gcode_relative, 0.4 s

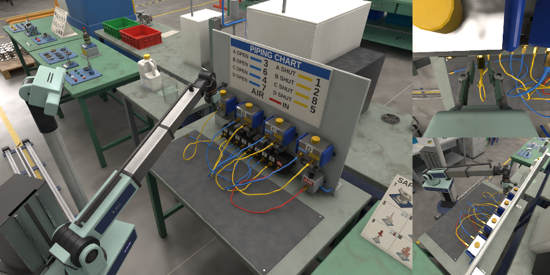R 333 915 229, 14 23 -96, 85 -53 0, 28. Base. Camera 750 -449 1125, -27 75 -61, 95 31 -4

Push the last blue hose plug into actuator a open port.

G91 G1 X-8.7 Y-14.4 Z37.0 A0.0 B0.0 C3.0 S27.7
